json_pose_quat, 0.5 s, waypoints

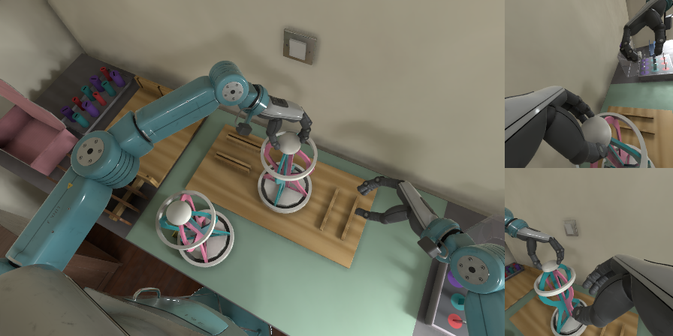R 465 -310 349, -3 76 -64, 100 4 0, 34, tips 15 22 125, 21 71 125, 4 71 125. L 573 -122 328, -20 -19 -96, -59 81 -4, 47, tips 15 -14 124, 22 -76 125, 4 -76 125. Base. Camera 225 -183 936, 38 19 -91, 32 -95 -7
{"right": {"position": [0.465, -0.310, 0.349], "rotation": [0.304, -0.629, -0.653, -0.293], "gripper": 0.034, "thumb": [0.015, 0.022, 0.125], "index": [0.021, 0.071, 0.125], "middle": [0.004, 0.071, 0.125]}, "left": {"position": [0.573, -0.122, 0.328], "rotation": [0.125, 0.304, -0.942, 0.062], "gripper": 0.047, "thumb": [0.015, -0.014, 0.124], "index": [0.022, -0.076, 0.125], "middle": [0.004, -0.076, 0.125]}, "base": [0.000, 0.000, 0.000]}

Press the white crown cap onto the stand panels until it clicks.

{"right": {"position": [0.465, -0.309, 0.349], "thumb": [0.015, 0.022, 0.124], "middle": [0.004, 0.072, 0.125]}, "left": {"position": [0.572, -0.122, 0.325], "rotation": [0.126, 0.304, -0.943, 0.058], "gripper": 0.049, "thumb": [0.015, -0.012, 0.124], "index": [0.021, -0.078, 0.125], "middle": [0.004, -0.078, 0.125]}}
